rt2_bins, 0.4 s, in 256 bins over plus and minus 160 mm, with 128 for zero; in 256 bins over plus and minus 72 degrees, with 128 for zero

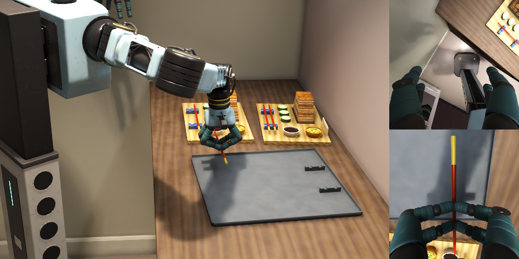R 305 -374 61, 5 -4 -100, -83 55 -6, 0, tips 19 -6 109, 19 7 109, -19 7 109, -19 -6 109. L 349 218 336, 0 0 -100, 0 -100 0, 112, tips 19 66 131, 19 -66 131, -19 -66 131, -19 66 131. Base. Camera -676 -1403 789, 59 69 -43, 76 -65 2

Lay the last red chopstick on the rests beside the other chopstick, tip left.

0 163 205 128 126 125 126 255 128 128 128 128 128 128 128 128 128 128 128 128 128 128 128 128 128 128 0 128 128 128 128 128 128 128 128 128 128 128 128 128 128 128
